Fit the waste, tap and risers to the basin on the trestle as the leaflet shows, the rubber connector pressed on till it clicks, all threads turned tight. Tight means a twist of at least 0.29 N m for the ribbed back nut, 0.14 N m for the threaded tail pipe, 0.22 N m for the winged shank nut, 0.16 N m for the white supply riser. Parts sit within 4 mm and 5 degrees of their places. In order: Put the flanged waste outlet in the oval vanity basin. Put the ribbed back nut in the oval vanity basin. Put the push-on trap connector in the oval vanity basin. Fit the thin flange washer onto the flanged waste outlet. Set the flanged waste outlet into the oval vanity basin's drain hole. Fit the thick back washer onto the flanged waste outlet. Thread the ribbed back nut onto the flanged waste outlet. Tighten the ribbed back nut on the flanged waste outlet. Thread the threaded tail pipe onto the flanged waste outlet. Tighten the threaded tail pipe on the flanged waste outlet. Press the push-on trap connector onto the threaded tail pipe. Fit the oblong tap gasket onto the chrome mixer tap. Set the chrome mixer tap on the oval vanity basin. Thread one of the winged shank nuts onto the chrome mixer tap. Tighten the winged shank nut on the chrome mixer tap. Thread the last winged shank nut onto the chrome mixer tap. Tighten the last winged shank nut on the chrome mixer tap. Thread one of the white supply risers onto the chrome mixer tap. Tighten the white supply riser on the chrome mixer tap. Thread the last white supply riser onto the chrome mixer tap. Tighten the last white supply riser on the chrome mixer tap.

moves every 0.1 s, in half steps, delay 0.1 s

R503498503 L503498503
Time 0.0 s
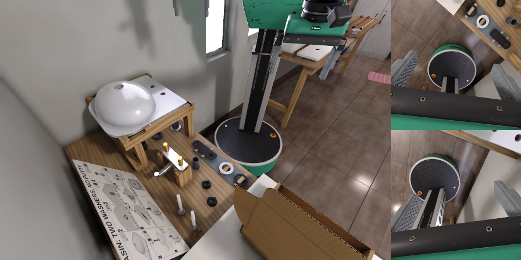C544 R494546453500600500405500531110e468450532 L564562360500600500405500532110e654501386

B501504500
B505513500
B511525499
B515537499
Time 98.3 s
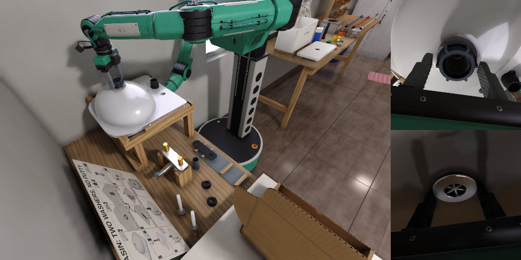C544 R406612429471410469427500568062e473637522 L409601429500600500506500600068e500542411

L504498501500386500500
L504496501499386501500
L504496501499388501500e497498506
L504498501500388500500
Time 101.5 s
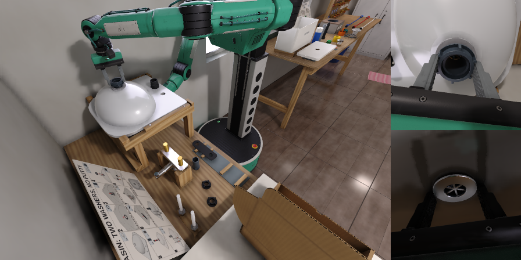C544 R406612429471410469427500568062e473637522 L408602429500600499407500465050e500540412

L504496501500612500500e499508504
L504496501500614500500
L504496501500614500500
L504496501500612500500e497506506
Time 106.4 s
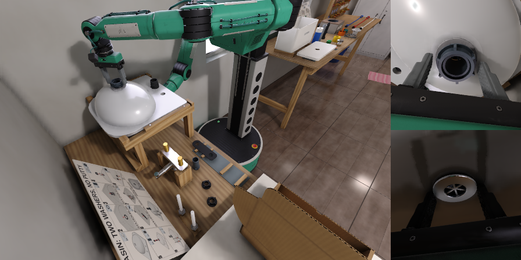C544 R406612429471410469427500568062e473637522 L408602429500600500401500511068e500541411

L504498501501386501500
L504496501501388501500
L504498501500396500500e493498510
L504496501500436500500
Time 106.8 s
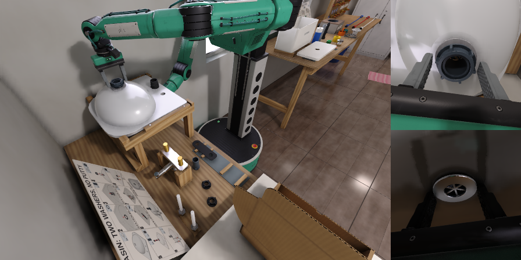C544 R406612429471410469427500568062e473637522 L408602429500600500428500430068e500540411

L503496503499478501500
hold
hold
L504496501500500500476
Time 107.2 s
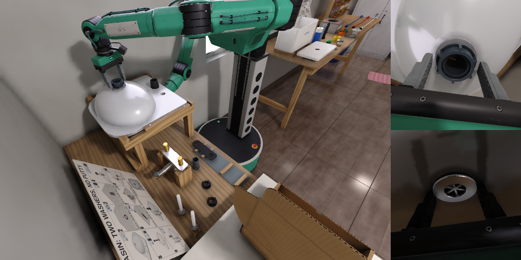C544 R406612429471410469427500568062e473637522 L408602430500600500451500413068e500539412

hold
hold
hold
L506498503500508500500
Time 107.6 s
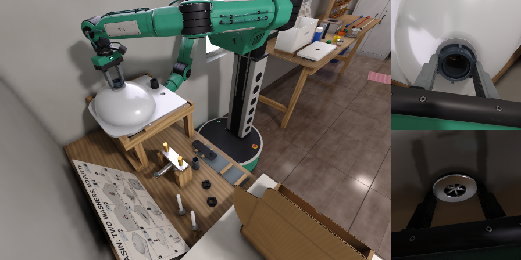C544 R406612429471410469427500568062e473637522 L408602430500600500451500413050e500539412

L506498503500550500500
L506498503500592500500
L504498501500608500500e499510504
L504498501501612499500
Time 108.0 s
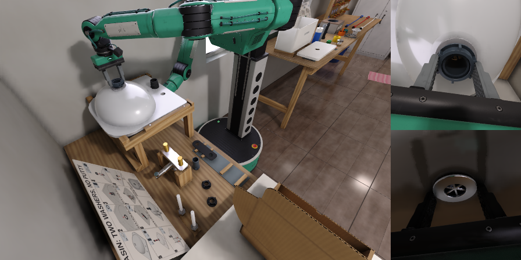C544 R406612429471410469427500568062e473637522 L408602430500600499423499436050e500540411

L504498501500614500500e495510506
L504498501500614500500
L504498501500612500500
L504498501500612500500e499508504
